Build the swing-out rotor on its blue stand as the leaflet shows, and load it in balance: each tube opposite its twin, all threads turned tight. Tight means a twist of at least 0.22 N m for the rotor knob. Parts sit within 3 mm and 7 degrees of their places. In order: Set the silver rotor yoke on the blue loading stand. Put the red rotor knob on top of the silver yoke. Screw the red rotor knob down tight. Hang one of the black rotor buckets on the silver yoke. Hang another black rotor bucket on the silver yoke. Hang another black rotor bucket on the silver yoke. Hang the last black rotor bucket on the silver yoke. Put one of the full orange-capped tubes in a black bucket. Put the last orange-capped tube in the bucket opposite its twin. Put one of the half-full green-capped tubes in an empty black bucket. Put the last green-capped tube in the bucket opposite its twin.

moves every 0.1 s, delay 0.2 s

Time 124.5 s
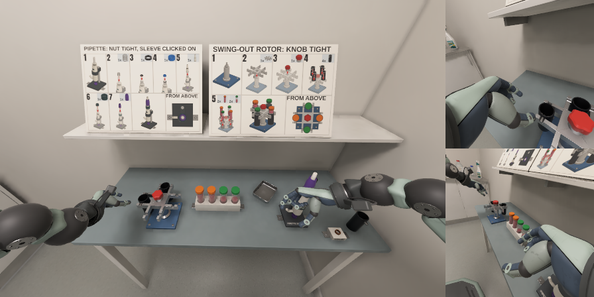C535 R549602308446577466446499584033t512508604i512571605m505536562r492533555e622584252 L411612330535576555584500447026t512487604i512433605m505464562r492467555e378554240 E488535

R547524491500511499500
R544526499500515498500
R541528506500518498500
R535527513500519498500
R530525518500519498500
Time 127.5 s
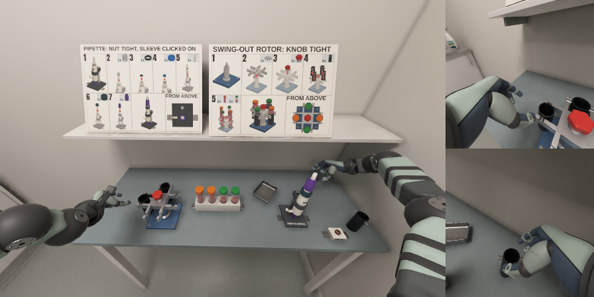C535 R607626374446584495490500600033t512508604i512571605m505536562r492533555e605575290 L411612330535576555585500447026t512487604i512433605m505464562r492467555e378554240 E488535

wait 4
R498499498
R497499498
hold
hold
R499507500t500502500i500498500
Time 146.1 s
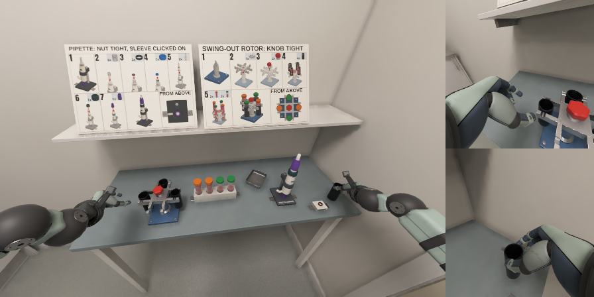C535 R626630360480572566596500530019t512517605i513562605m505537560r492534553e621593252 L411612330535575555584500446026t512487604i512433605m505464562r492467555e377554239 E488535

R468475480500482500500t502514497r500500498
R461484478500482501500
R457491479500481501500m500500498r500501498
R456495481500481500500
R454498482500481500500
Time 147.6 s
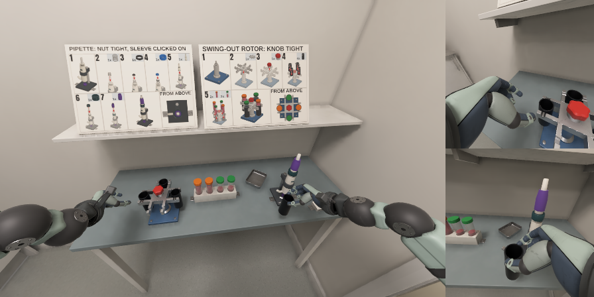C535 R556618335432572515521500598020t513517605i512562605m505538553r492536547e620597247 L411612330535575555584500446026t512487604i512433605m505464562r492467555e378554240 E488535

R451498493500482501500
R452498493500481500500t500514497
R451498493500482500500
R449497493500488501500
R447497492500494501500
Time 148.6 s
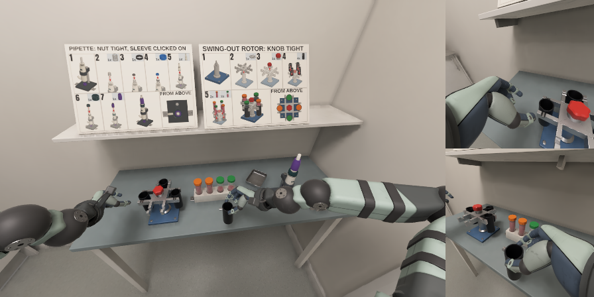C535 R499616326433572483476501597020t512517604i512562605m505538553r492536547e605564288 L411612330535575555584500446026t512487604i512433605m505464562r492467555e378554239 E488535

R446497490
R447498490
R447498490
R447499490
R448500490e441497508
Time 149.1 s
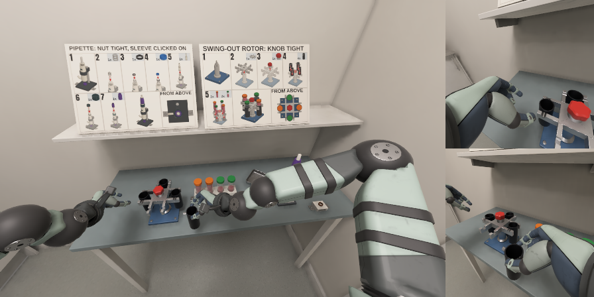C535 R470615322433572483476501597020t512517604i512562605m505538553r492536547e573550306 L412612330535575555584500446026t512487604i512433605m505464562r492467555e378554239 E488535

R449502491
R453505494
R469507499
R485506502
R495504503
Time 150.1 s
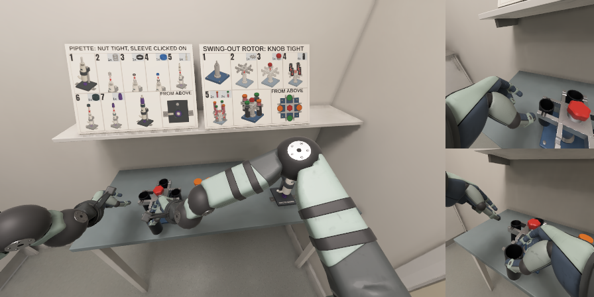C535 R439619319433572483476500597020t512517604i512562605m505538553r492536547e536551309 L412612330535575555584500446026t512487604i512433605m505464562r492467555e378554239 E488535

hold
hold
hold
hold
R503499500
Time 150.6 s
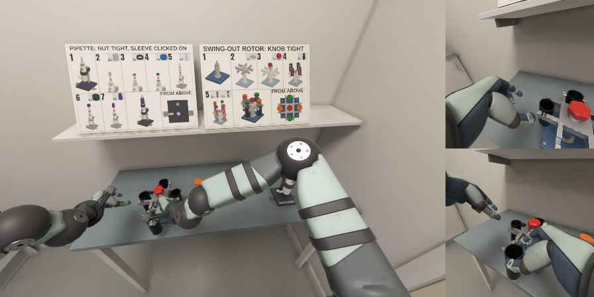C535 R439620319433572483476500597020t512517604i512562605m505538553r492536547e536551309 L412612330536575556584500446026t512487604i512433605m505464562r492467555e378554239 E488535

hold
hold
hold
R501498506500500501500
R500498513501499501500
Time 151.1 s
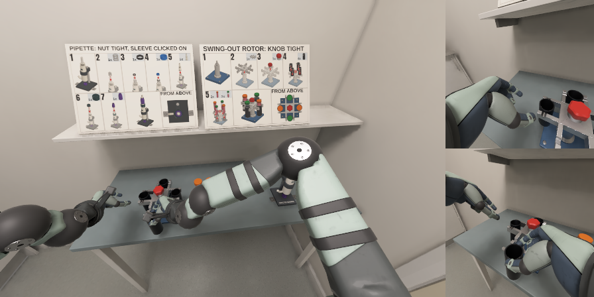C535 R439620320433572483476500597020t512517604i512562605m505538553r492536547e536551310 L412612330536575555584500446026t512487604i512433605m505464562r492467555e378554239 E488535

R500499517501499501500
R499500518
R499500517501500501500
R500500513
R501504508
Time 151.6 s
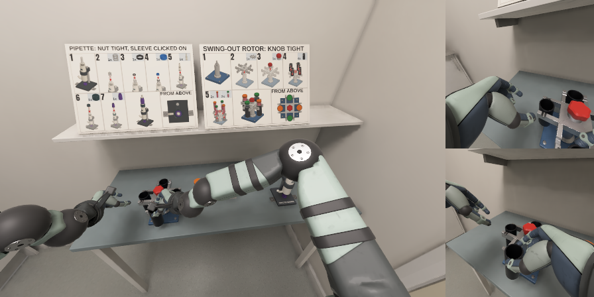C535 R438620328432571483475499597020t512517604i512562605m505538553r492536547e538553311 L412612330535575555584500446026t512487604i512433605m505464562r492467555e378554239 E488535

R502507503
R502507500
R502505499
R502503499
hold
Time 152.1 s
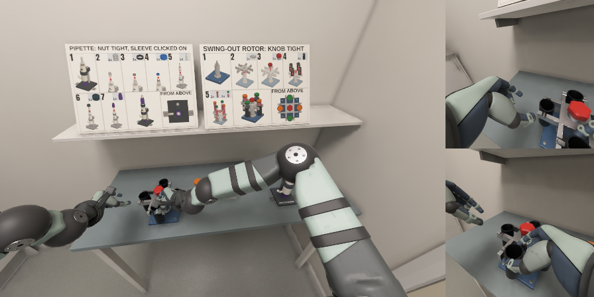C535 R438623331431571483475499597020t512517605i512562605m505538553r492536547e538556312 L412612329536575555584500446026t512487604i512433605m505464562r492467555e378554239 E488535

hold
hold
R502500498t500507499i501493499
Rt500499500i500499500
R502496498i500501500
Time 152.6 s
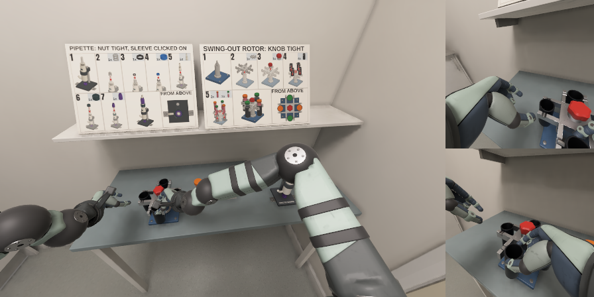C535 R438623331432571484475499597019t512518604i512562605m505538553r492536547e538556312 L412612329536575555584500446026t512487604i512433605m505464562r492467555e378554239 E488535

R503491498t500499500 L503499500t500502500i500499500
R513487499500501499500t500499500 L509499503500502500500t500504500i500497500
R527487500500503499500t500498500i500501500e522490498 L517498508500504500500t501503500
R541493500500505499500t500495500i500503500m500499503r500499502e532492499 L527495514499508501500
R551500500500506498500t500496500m500500505r500498505e538494498 L536492519499513501500
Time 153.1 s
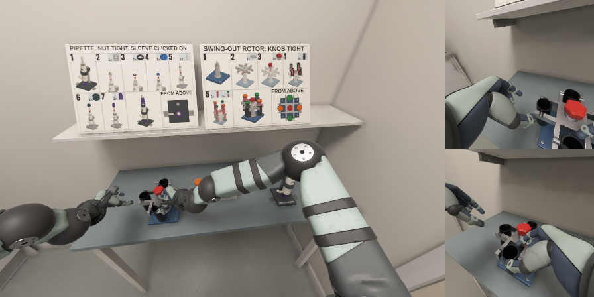C535 R441621331432572484476499597022t512516605i512564605m505538553r492536547e541554311 L413612330536575555583500445028t512489604i512432605m505464562r492467555e379554241 E488535

R555506501500507497500m500500505r500498506e539497496 L540492522499516501500
R554509502500507497500m500500505r500499505e540501495 L540494524499517501500
R553511503500507497500m500500504r500500504 L538498525500516502500
R553511505500506497500i501500500m500499504 L538502526500516502500
R554511505500505498500 L539505527499517501500
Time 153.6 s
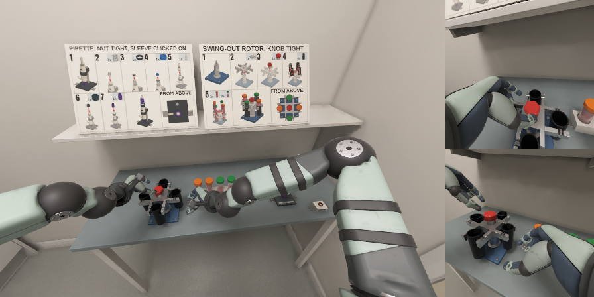C535 R467621332433574492487500599027t512512605i512566605m505537558r492534553e561551310 L432610341547577543568500426031t513490604i512431605m505464562r492467555e385549252 E488535

R554511505500504498500 L538507526499516501500
R553510506500503499500 L537509524500515502500
R553509505e556526471 L535510521500515501500
R552508504e551528466 L527508514500511501500
R548507503e543525464 L517505508500507501500
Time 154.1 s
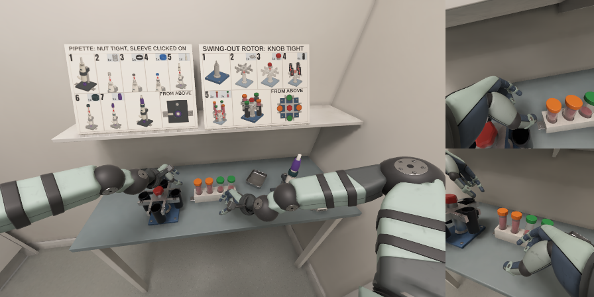C535 R499628335435576498497500600027t512512605i513566605m505536562r492534555e588557301 L455614356556579524539500408031t513490604i512431605m505464562r492467555e396550268 E488535

R535504501e530521471 L509502503500504500500
R522503500 L504501501
R510501500500500499500 L500501501501501500500
hold
hold
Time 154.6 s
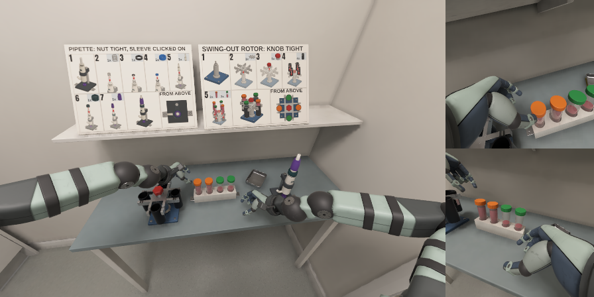C535 R518632337435576498497500600027t512512605i513566605m505536562r492534555e609570284 L462617360557580518530500405031t513490604i512431605m505464562r492467555e402553275 E488535

hold
L500499498
hold
hold
hold
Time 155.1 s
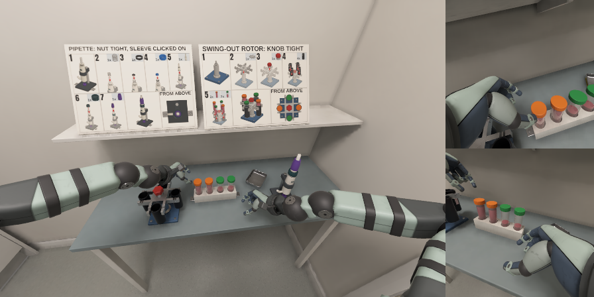C535 R519632337436576498497500600027t512512605i513566605m505536562r492534555e609570283 L462617360557580518529501404031t513490604i512431605m505464562r492467555e402553275 E488535

R499500500
R498500500
hold
hold
hold
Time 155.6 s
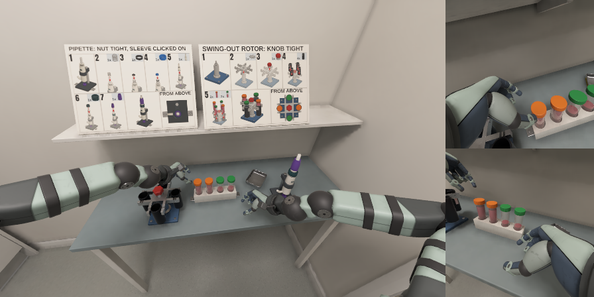C535 R518632337436577498497500600027t512512605i513566605m505536562r492534555e609570284 L462617360557580518529501404031t513490604i512431605m505464562r492467555e402553275 E488535

L503507498
L507514498t500499500i500502500
R500499499 L511518500
L512517502t500497500
L510514502t500494500i500504500
L507510501t500491500i500507500e505509507
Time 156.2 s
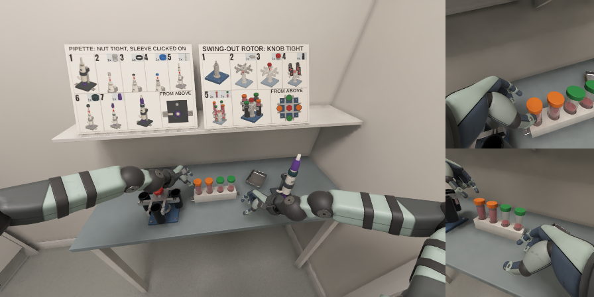C535 R518632337436577498497500600027t512512605i513566605m505536562r492534555e609570284 L465622360557580518529501404029t513490604i512432605m505464562r492467555e404555277 E488535

L503504500t500490500i500510500e502507504
Lt500498500i501503500
L499499499t500495499i501507499m500500499r500499499
Lt501490498i502511497m500500497r500500497
Lt501489498i501512497
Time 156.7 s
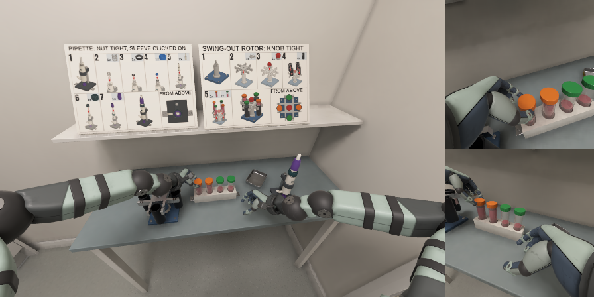C535 R518632337436576498497500600027t512512605i513566605m505536562r492534555e609570284 L469627361557580518529501404019t513482604i512438606m505464562r492467555e406559280 E488535

L500496499t501487497i501512497m500500497r500500498
L499491499m500500497r500500498
L499484498r500500498
L500478498m500500497r500500498
L500471499
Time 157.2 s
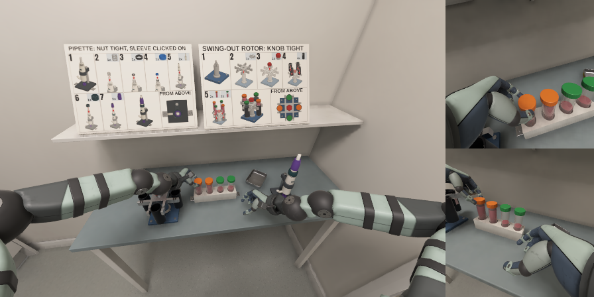C535 R518632337436576498497500600027t512512605i513566605m505536562r492534555e609570283 L469625361557580518529501404017t513482604i513440605m505464558r492466552e406558280 E488535

L498466498m500500498r500499498
L492461492
L484459486m500499498r500499498
L476460480
L470461476e476489469
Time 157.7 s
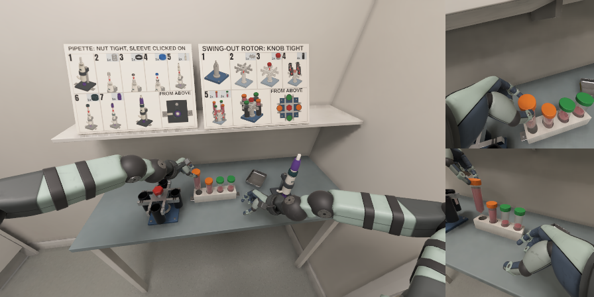C535 R518632337436576498497500600027t512512605i513566605m505536562r492534555e609570283 L467609360557580518529501404017t513481604i513440605m505464555r492465549e405549275 E488535

L465465475
L460470475r500499499
L456475477
L453480479
L450488484
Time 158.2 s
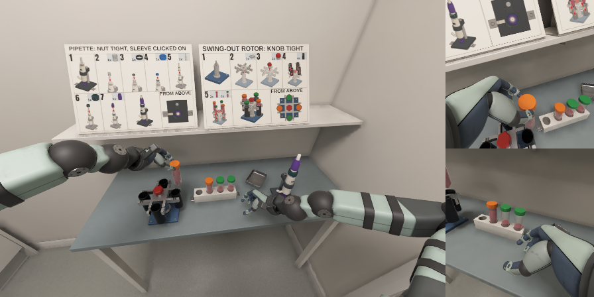C535 R518632337436576498497500600027t512512605i513566605m505536562r492534555e609570284 L450589348557580518529501404018t513481604i513440605m505463553r492465547e392542257 E488535

L449496489
L453509496
L461520501
L477521502
L491516501
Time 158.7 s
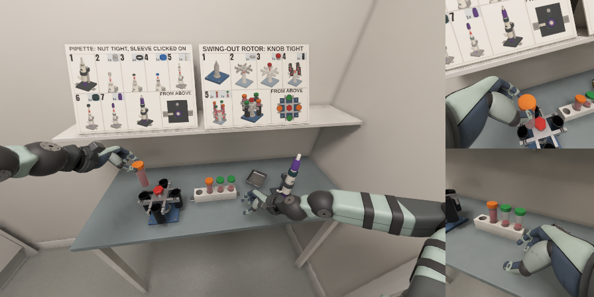C535 R518632337436577498497500600027t512512605i513566605m505536562r492534555e609570284 L424586342557580518529501404018t513481604i513440605m505463553r492464547e382548242 E488535

L499509500
L501505499
hold
L500500499
hold
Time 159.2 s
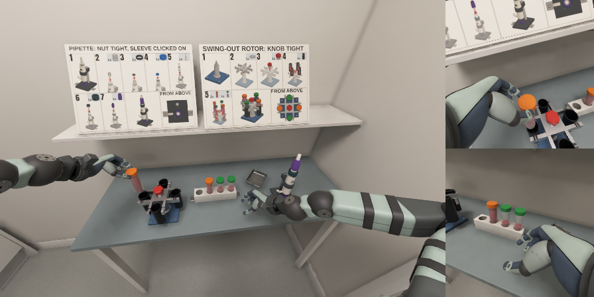C535 R518632337436577498497500600027t512512605i513566605m505536562r492534555e609570284 L417594342557580518529501404018t513481604i513440605m505463553r492464547e379552241 E488535

hold
hold
hold
L501499498
hold
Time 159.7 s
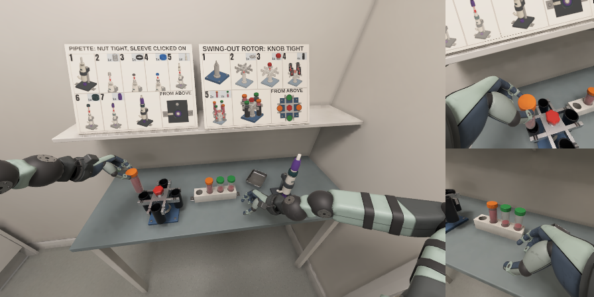C535 R518632337436577498497500600027t512512605i513566605m505536562r492534555e609570284 L417594343557580518529500404018t513481604i513440605m505463553r492464547e379552241 E488535

L501499499
hold
hold
hold
L500505500500500498500
L499511501500500497500
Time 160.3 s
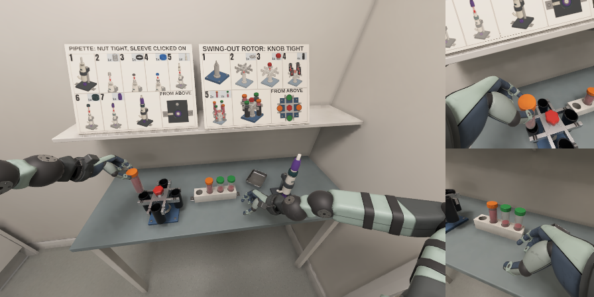C535 R518632337436577498497500600027t512512605i513566605m505536562r492534555e609570284 L418594342557580518529500404018t513481604i513440605m505463553r492464547e379552241 E488535

L499513500500500498500
L500515499500500498500
L500519499
L500524499
L500527499
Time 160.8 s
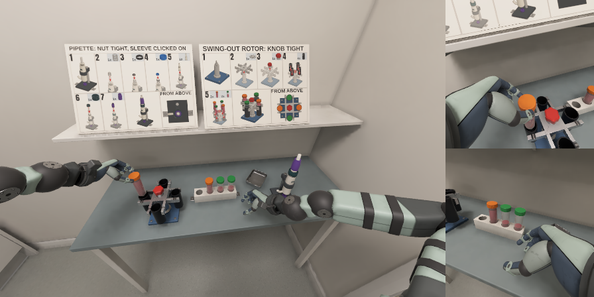C535 R518632337436577498497500600027t512512605i513566605m505536562r492534555e609570284 L418600343560578518529499404018t513481604i513440605m505463553r492464547e378555242 E488535

L500528500e497513506
L500523499e498512506
L500517499e499508504
L500511499
L500506499
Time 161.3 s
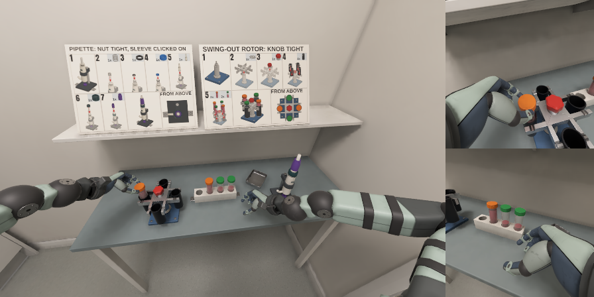C535 R518632337436577498497500600027t512512605i513566605m505536562r492534555e609570284 L418613343561578517529499404018t513481604i513440605m505463553r492464547e377561244 E488535

hold
hold
Lt502487498i501511498
hold
hold
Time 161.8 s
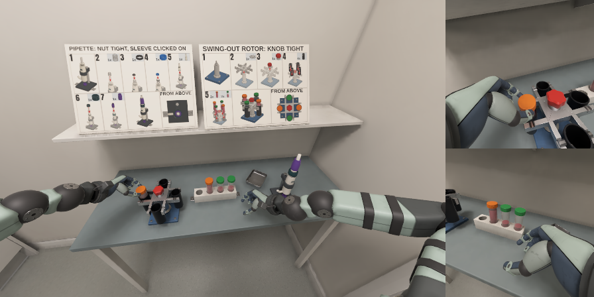C535 R518632337436577498497500600027t512512605i513566605m505536562r492534555e609570284 L417618343561577518529499404018t513481604i513440605m505463553r492464547e376563244 E488535

hold
L501500498
L501500497
hold
L500499498
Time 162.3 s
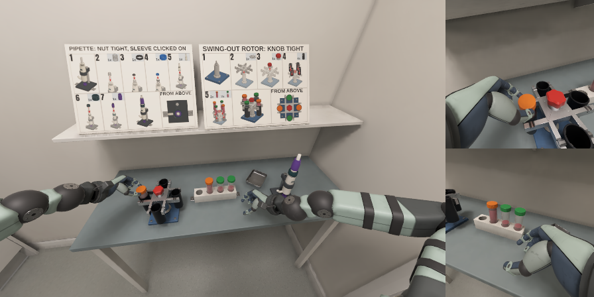C535 R518632337436577498497500600027t512512605i513566605m505536562r492534555e609570284 L418618343561577518529499404017t514480604i512439605m505463553r492464547e376563244 E488535

hold
hold
L500500499t500491498i502510498
Lt500497500i501503500
L499496498t500501500i500499500
L498491498
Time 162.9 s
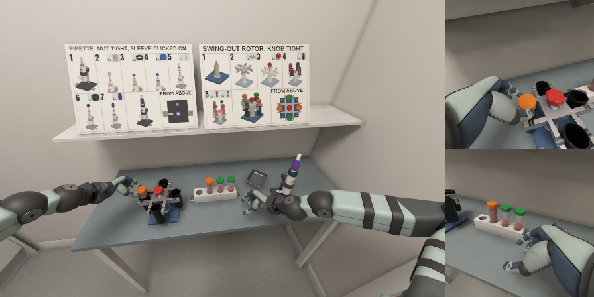C535 R518632337436577498497500600027t512512605i513566605m505536562r492534555e609570284 L418618343561577518529499404017t514481605i512439605m505463553r492464547e376563244 E488535

L504486501t500501500
L512483504m500500501r500500501
L527486509t499505500i500496500m500501505r500501504
L539491515500500501500t499508500i500493500m500500505r500502505
L546496518t499508500i500493500m500500505r500502506
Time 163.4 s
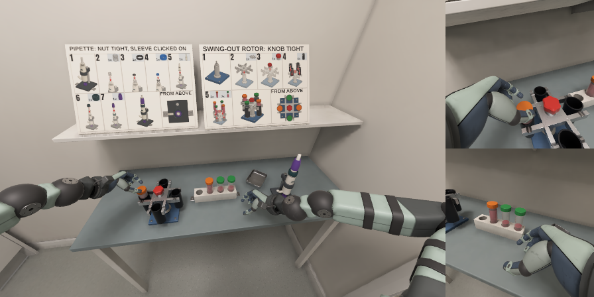C535 R518632337436577498497500600027t512512605i513566605m505536562r492534555e609570284 L419613344561577518529499404019t514482605i512438605m505463553r492464547e377560244 E488535

L547499517500500501500m500500505
L547501516500500501500r500500503e524494534
L548502515r500500502
L548504514500500501500m500500501
L547505513
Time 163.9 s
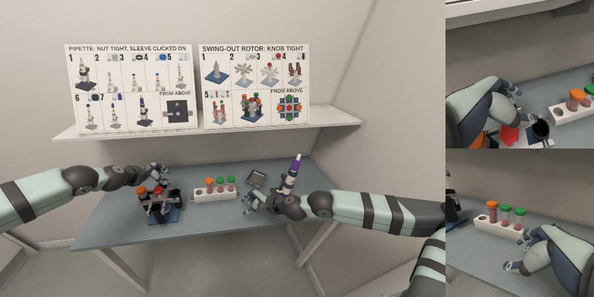C535 R518632337436577498497500600027t512512605i513566605m505536562r492534555e609570284 L446611354559579517529499404032t513491605i512430605m505463562r492466554e388554261 E488535

L546506511501500501500
L543508510
L531508506
L517507503
L508504501
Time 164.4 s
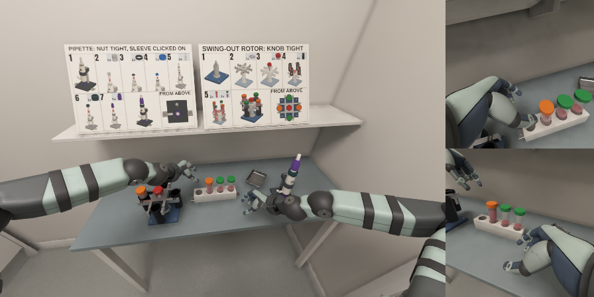C535 R518632337436576498497500600027t512512605i513566605m505536562r492534555e609570284 L471615360558580517529500404032t512491605i512430605m505463562r492466555e405552277 E488535

L504502500
L502501499
hold
hold
hold
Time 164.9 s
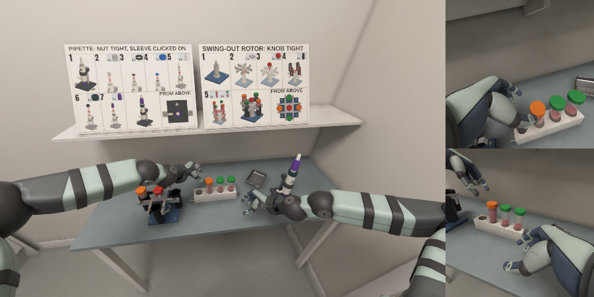C535 R518632337436576498497500600027t512512605i513566605m505536562r492534555e609570284 L475617361558580518529500404032t512491605i512430605m505463562r492466555e410553280 E488535

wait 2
L498499499
hold
L498499498
hold
L499500499
L500501499
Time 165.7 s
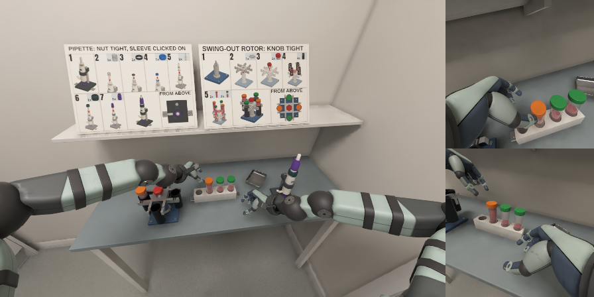C535 R518632337436576498497500600027t512512605i513566605m505536562r492534555e609570284 L475617361558580518529500404032t512491605i512430605m505463562r492466555e410553280 E488535

L503507499
L507513500t500499500i500502500
L510516501t500498500i501503500
L511517502t500493500i501507500m500500499r500500499e510514511
L509514502t500498500i500502500m500500501r500500501e509513510
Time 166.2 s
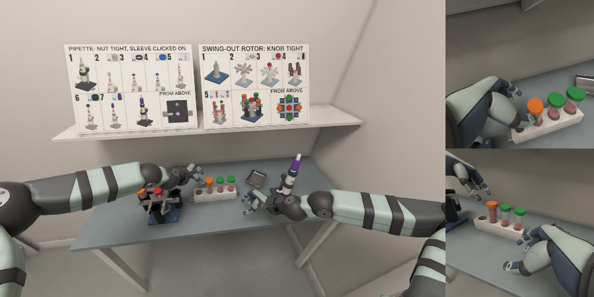C535 R518632337436576498497500600027t512512605i513566605m505536562r492534555e609570284 L477621362558580518529500404031t513491605i512431605m505463562r492466555e411555282 E488535

L506509501t500496500i500504500e507508507
L503504500t500495500i500505500m500500501r500500501e505504504
Lt500491500e502503502
Lt500495500i500505500
Lt500498499i500503499
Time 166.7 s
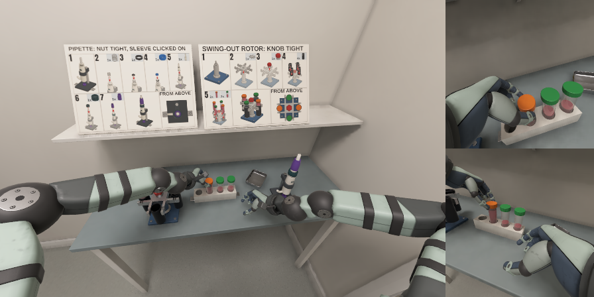C535 R518632337436577498497500600027t512512605i513566605m505536562r492534555e609570284 L481627363558580518529500404021t513484605i513438605m505464563r492466556e414559285 E488535

Lt501495498i501508498m500500498r500500498
L500496498t501489497i501512497m500500497
L500491498t501487497i501512497r500500497
L499484499m500500497
L499477499i502512498r500500498
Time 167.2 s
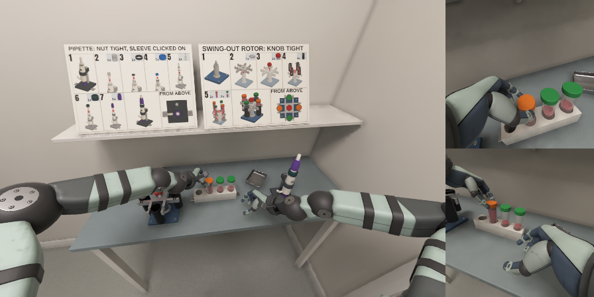C535 R518632337436576498497500600027t512512605i513566605m505536562r492534555e609570283 L481627363558580518529500404019t513483604i513440605m505463561r492466554e414559285 E488535

L499471498m500500497r500500498
L498467497r500500498
L490469495
L480472492m500500497r500500498
L472472487
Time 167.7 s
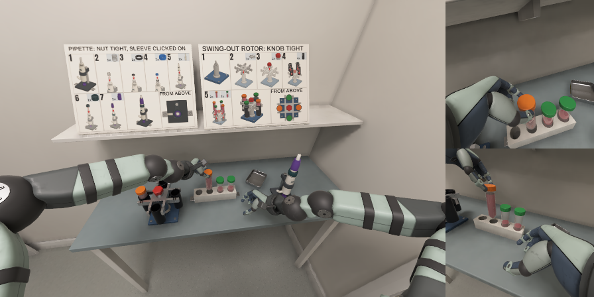C535 R518632337436576498497500600027t512512605i513566605m505536562r492534555e609570283 L480612362558580518529500404018t513482604i513440605m505463557r492466551e414552282 E488535

L466470482e473490475
L463470478m500499498r500499498e471492472
L463472477
L462479477
L462487479
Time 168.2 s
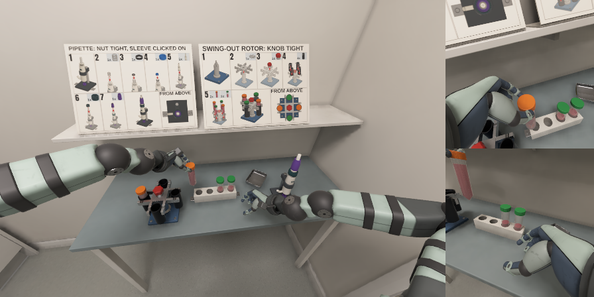C535 R518632337436576498497500600027t512512605i513566605m505536562r492534555e609570284 L463597354558580518529501404018t513482604i513440605m505463553r492466548e401545269 E488535

L472497485r500499499
L484504492
L492505496
L496503497
hold
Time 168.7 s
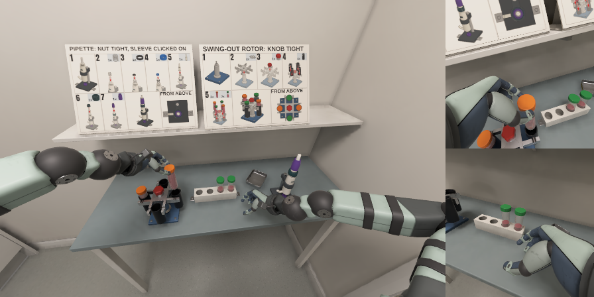C535 R518632337436577498497500600027t512512605i513566605m505536562r492534555e609570284 L449593347558580518529500404018t513482604i513440605m505462553r492464547e390545256 E488535

hold
hold
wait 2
L500500499
hold
L501499499
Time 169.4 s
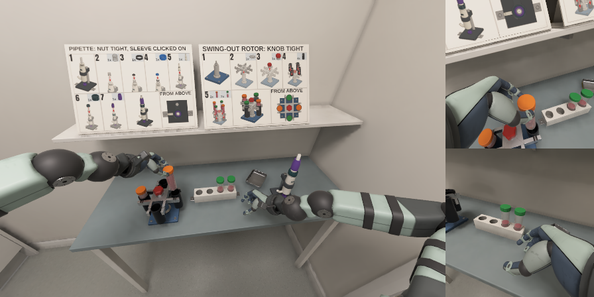C535 R518632337436577498497500600027t512512605i513566605m505536562r492534555e609570284 L448594346558580518529500404018t513482604i513440605m505462553r492464547e389546255 E488535

hold
L500499499
hold
L499500499
L500505500501500499500
L500510500
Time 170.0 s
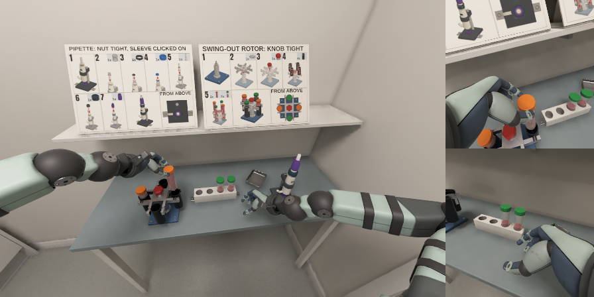C535 R518632337436577498497500600027t512512605i513566605m505536562r492534555e609570284 L448594346558580518529500404018t513482604i513440605m505462553r492464547e389546255 E488535

L500513500501500499500
L500514499
L500519499t502488498r500499500
L500524499
L499527499
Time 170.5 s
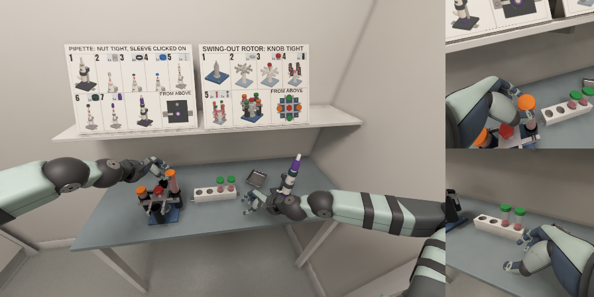C535 R518632337436577498497500600027t512512605i513566605m505536562r492534555e609570284 L448600347559579519529501404018t513482604i513440605m505462553r492464547e388549256 E488535

L499528499e497516508
L500524499e497515507
L500517499
L500510499
L500506499
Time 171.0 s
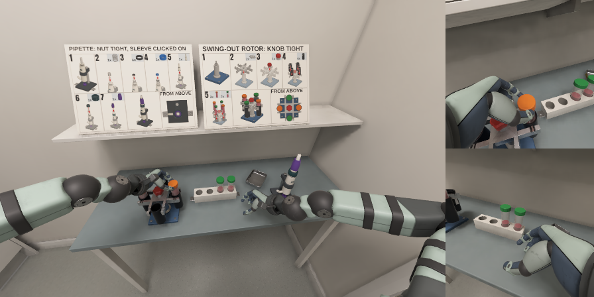C535 R518632337436577498497500600027t512512605i513566605m505536562r492534555e609570284 L448613347559579518529501404018t513482604i513440605m505462553r492464547e386556260 E488535

hold
L499500499
hold
hold
L500499499
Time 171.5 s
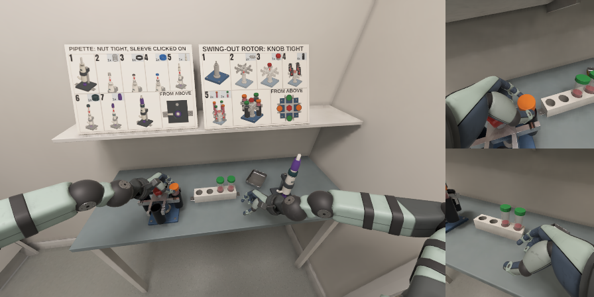C535 R518632337436577498497500600027t512512605i513566605m505536562r492534555e609570284 L448618347559578518529501404018t513482604i513440605m505462553r492463547e386557261 E488535

hold
Lt501491499i501510498
L500500499t500497500i500503500
Lt500500499i500499500
L498496498t500500499
L498491498t500501500i500499500
L505486501
